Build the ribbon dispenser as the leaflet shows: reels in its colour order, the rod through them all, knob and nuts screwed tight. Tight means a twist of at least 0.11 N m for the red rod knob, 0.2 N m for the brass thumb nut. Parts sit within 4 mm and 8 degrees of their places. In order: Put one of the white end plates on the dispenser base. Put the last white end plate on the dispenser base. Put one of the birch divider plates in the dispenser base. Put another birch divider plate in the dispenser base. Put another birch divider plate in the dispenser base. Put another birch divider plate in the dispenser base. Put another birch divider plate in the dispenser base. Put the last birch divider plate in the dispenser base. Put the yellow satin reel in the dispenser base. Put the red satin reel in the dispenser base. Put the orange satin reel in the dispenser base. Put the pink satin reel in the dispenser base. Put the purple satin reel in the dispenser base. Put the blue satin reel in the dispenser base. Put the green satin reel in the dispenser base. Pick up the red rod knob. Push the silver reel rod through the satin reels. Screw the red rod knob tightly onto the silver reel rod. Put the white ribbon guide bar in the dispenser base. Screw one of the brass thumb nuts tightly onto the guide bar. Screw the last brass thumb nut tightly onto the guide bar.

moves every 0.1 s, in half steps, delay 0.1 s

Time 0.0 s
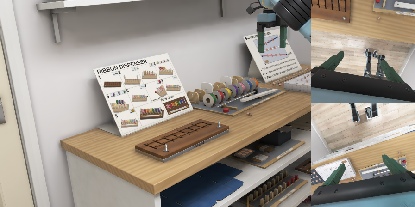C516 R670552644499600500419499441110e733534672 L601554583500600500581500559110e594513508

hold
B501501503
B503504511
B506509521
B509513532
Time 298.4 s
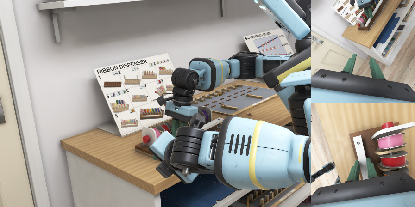C516 R507619546480598491434493575021e579569599 L498595454475550583567571478040e578560369

R502500500500500502500
hold
R500500500498502500500
hold
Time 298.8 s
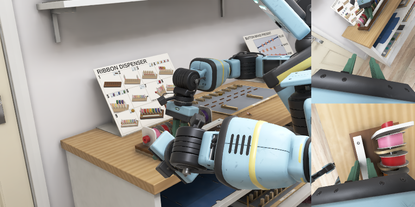C516 R508619546479597490434493575021e580569600 L498595454475550583567571478040e578560369

R500500500500500502500
R500500500500500502500
R500502500
R500506500
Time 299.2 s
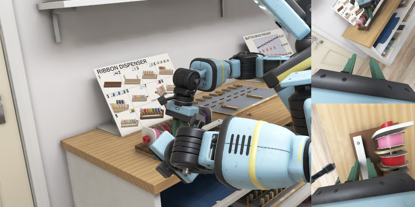C516 R507619546478597490434493575021e580569600 L498595454475550583567571478040e578560369

R500510500
R500512500
R500510500498500502500
R500506500
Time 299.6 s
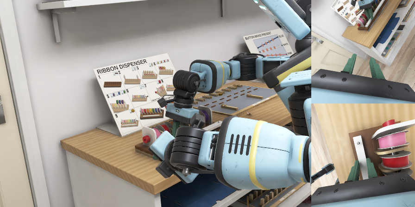C516 R507621546478597489434493575021e580570600 L498595454475550583567571478040e578560369

hold
R500504500502500498500
hold
hold
R500504502502498498515
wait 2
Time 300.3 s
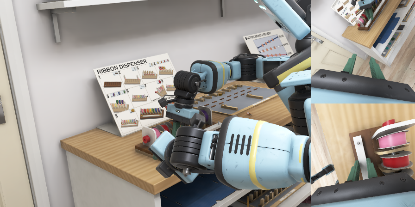C516 R507621546477597488433493574022e580571601 L498595454475550583567571478040e578560369

hold
hold
hold
R500488500
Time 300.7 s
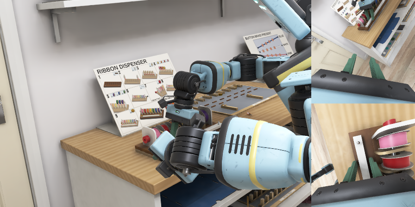C516 R507622546478597489433493574036e580571600 L498595454475550583567571478040e578560369

R500474500
R500454498
R500438498
R500426500
